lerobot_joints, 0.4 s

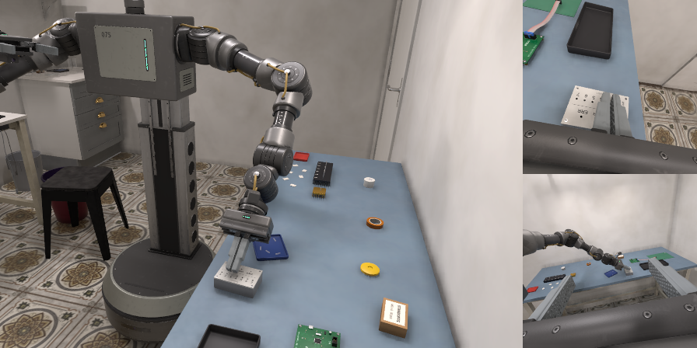R joints 50 37 -18 134 -57 6 -93, 435 -72 439, 16 98 -7, 98 -15 11, 110. L joints 71 64 -115 75 7 -7 -83, 655 548 50, 82 -8 -57, -9 -100 0, 3. Torso joints 760. Camera 1260 738 549, -89 -20 -40, -24 97 4
{"right_j1.pos": 50.3, "right_j2.pos": 37.0, "right_j3.pos": -17.6, "right_j4.pos": 134.0, "right_j5.pos": -56.7, "right_j6.pos": 6.5, "right_j7.pos": -93.0, "right_grip.pos": 100, "left_j1.pos": 71.0, "left_j2.pos": 63.5, "left_j3.pos": -114.8, "left_j4.pos": 75.3, "left_j5.pos": 7.4, "left_j6.pos": -6.5, "left_j7.pos": -83.4, "left_grip.pos": 2, "t1.pos": 760.3}

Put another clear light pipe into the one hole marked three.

{"right_j1.pos": 50.3, "right_j2.pos": 37.0, "right_j3.pos": -17.6, "right_j4.pos": 134.0, "right_j5.pos": -56.7, "right_j6.pos": 6.5, "right_j7.pos": -93.0, "right_grip.pos": 100, "left_j1.pos": 70.4, "left_j2.pos": 63.2, "left_j3.pos": -114.8, "left_j4.pos": 74.7, "left_j5.pos": 7.8, "left_j6.pos": -6.4, "left_j7.pos": -83.3, "left_grip.pos": 0, "t1.pos": 760.3}
